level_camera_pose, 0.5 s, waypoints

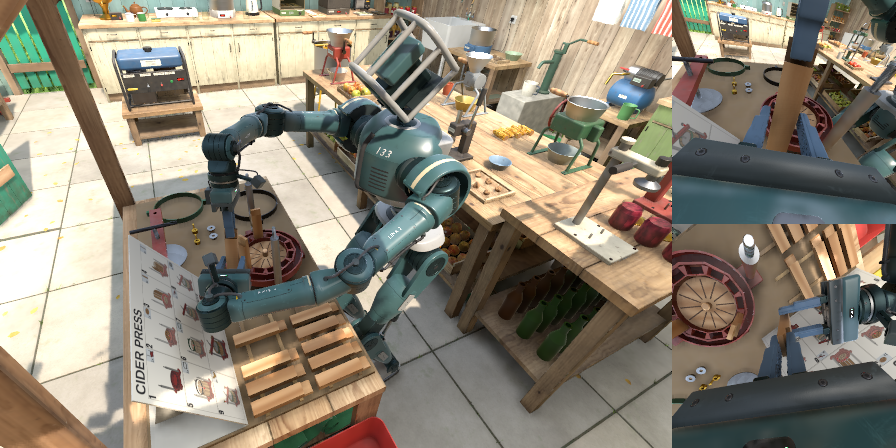R -237 578 654, 4 96 -27, 8 -27 -96, 9. L -236 656 625, -8 27 96, 100 3 8, 38. Base. Camera 846, 3 64 77, 100 -5 0
R441644414504596473508473404009 L441664406492527596600503508038 B500500500

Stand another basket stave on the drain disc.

R445650419505598481503481402000 L443665398494538592599513501048
